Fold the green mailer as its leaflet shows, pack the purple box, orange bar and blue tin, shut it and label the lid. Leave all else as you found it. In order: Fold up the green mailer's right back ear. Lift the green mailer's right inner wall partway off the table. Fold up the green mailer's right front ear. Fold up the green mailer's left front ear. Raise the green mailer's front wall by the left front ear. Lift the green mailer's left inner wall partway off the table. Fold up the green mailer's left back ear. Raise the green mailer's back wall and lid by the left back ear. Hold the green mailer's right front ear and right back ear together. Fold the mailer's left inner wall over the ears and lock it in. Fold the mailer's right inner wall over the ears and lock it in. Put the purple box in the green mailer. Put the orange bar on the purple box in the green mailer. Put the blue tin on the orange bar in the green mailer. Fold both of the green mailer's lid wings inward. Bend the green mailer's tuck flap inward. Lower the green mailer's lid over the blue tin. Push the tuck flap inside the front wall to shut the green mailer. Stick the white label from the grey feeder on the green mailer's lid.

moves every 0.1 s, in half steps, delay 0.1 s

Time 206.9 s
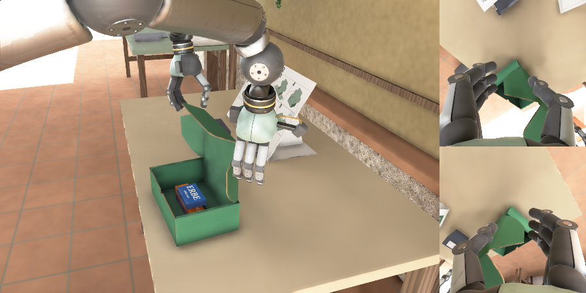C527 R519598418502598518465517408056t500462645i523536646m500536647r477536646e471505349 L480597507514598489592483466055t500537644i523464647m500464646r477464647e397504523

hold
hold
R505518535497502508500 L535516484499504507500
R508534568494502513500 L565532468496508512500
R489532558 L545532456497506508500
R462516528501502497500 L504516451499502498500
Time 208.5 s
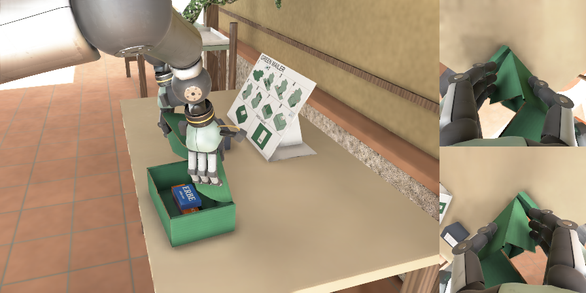C527 R496610433522594526469532411056t500462645i523536646m500536647r477538646e473511347 L477609480534594498586468460056t500538644i523464647m500464646r477463647e400509523

R471542486515500466500e506530489 L468544489515500466500t500500501e496530512
R476544488513500469500e507538497 L473546491515500466500
R478544489515500468500r500497500e510562487 L477546492512500465500e500562515
R483540483513500469500e509576473 L478542494511500468500e494578522
R500514468507500480500r500497499e498552447 L487526499510500481500r500503500e494554513
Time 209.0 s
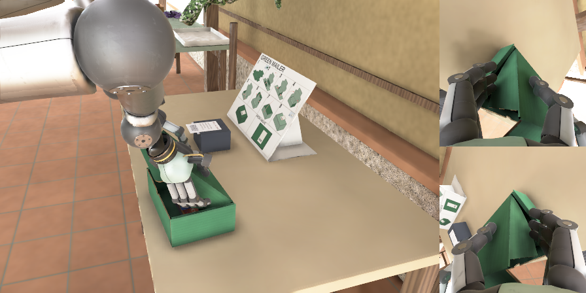C527 R489621430549578538482552417057t500461645i523536646m500536647r477538647e475521343 L470621477562578508572448454057t500539645i523464647m500464646r477463647e398520528

R516486455502502495500r500497499e487524423 L494508500
R515472455501510504500e489504444
R499466466502518510500r500501500 L500502500500500500500t500497499
R487462479501524514500r500502500 Lr500501500
R478464487501528519500 Lt500496499
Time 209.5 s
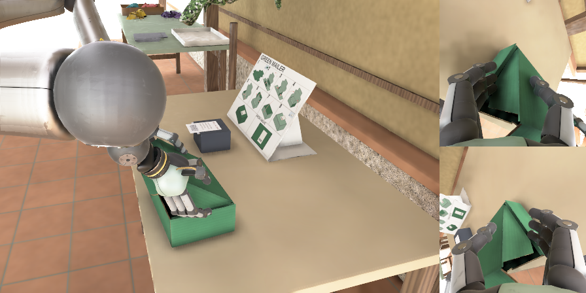C527 R490618421555574538479556420057t500461645i523536646m500536647r477535646e473527330 L468624477568572511568444452058t500540645i523464647m500464646r477464647e397526530

R477462490499530520500
R477464490499530520500
R476468494501530519500e497448546 Lt500495499
R473470502500530517500e497450551 Lt500495500r500499501
R467470513502530516500e495458553 Lt500495500
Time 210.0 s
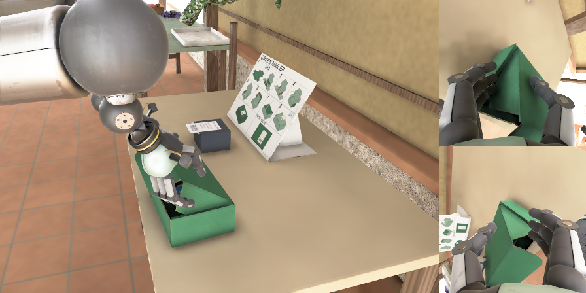C527 R484609417549583525449551431057t500461645i523536646m500536647r477536646e473516339 L468624477568572511568444452058t500540645i523464647m500464646r477465646e397526530

R459474527507530517500e490452562 Lt500494500
R454480546509530516500e489456575
R449486561510530515500e487468587
R448488568510530515500e485476586
R451490565510528513500e476468581
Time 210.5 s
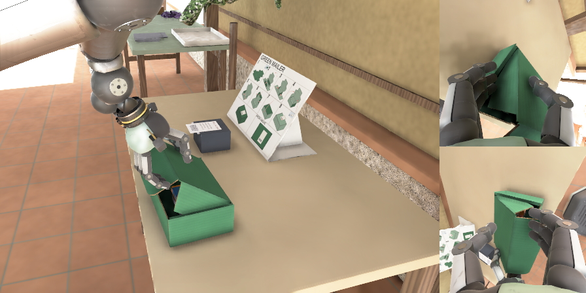C527 R473604427542589517425545452057t500461645i523536646m500536647r477537646e471504357 L468624477568572511568444452056t500538645i523464647m500464646r477464647e397526530

R470494538506518509500e481476550 Lr500500499
R489496511e493490516
R497498499501500502500
Lt500495499r500499500
hold
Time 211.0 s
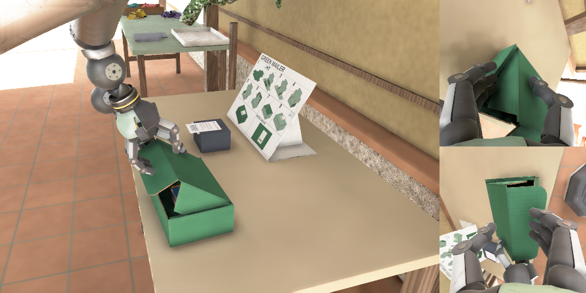C527 R466603436538591516416541464057t500461645i523536646m500536647r477537646e467499369 L468624477568572511567443453056t500538645i523464647m500464646r477464646e397526530

Lt500496499
hold
hold
R499498496
hold
hold
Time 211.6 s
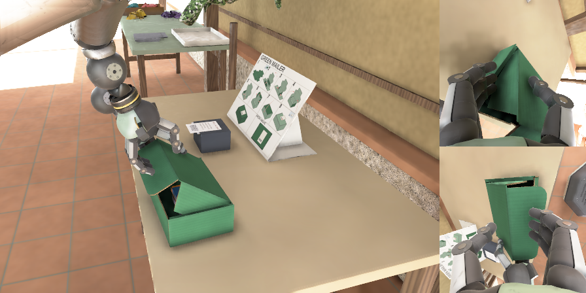C527 R466603436537591516416541464057t500461645i523536646m500536647r477537646e467499369 L468624477568572511567443453056t500538645i523464647m500464646r477463646e397526530

Lr500500501
hold
R499512498501502497500 Lt500497500
R503538497502504495500
R506552500503504490500
R510548503506502487500 Lr500499500
R515542505510500481500
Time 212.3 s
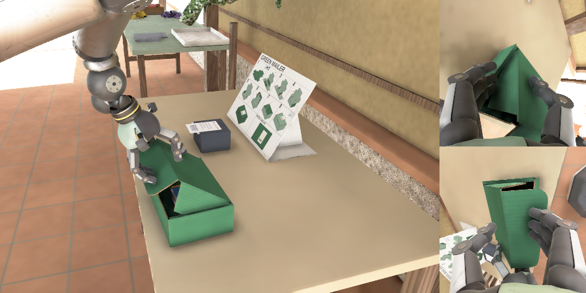C527 R467611436542589517417546467057t500461645i523536646m500536646r477537646e469506374 L468624477568572511568444453056t500538645i523464647m500464646r477464647e397526530

R521536504511500474500
R524532506510500472500 L496494512e480508514
R523530508509500475500 L489480537e446512539
R514528507507500480500 L482472552499496503500t500501500i500498500m500498500r500496500
R503526503 L477474550497492508500t500503500r500498500
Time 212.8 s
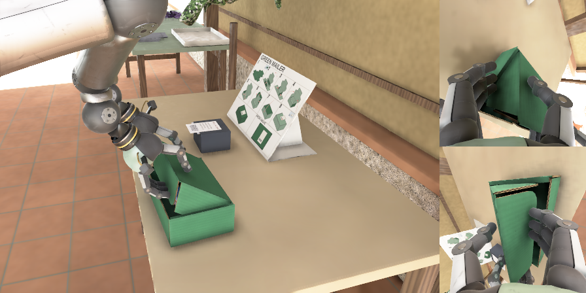C527 R474620438560576524429565472057t500461645i523536646m500536646r477537646e468515385 L466621483568573511568444453054t500536645i523464647m500464646r477463647e389527536

R494526496e498520516 L476478542493488516500t500504500r500499500
R490526491e497516514 L476482531490484523500
R488520492499500507500t500502500 L474486526489480526500
R491508493493500520500t500502500 L474488526489478526500
R491500493488500529500t500506499i500499500m500499500r500499500 L474488527487478527500
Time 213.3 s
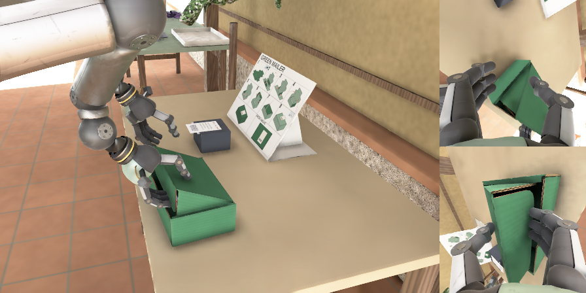C527 R472625438560577524429564472059t500459645i523536646m500536647r477536646e468517385 L459617493552584513583454468059t500539645i523462647m500462646r477462647e384520537

R491500493487500533500t500507499i500498500m500498500 L472484526488478529500
R491504493487500533500r500498500 L470486527490478528500
R489504494487500533500i500497500m500497500r500497500 L471486524489478526500
R490506496487500533500t500501500i500501500m500501500r500501500 L478488520491484521500
R492506497487500533500i500502500m500502500 L488494509496492510500
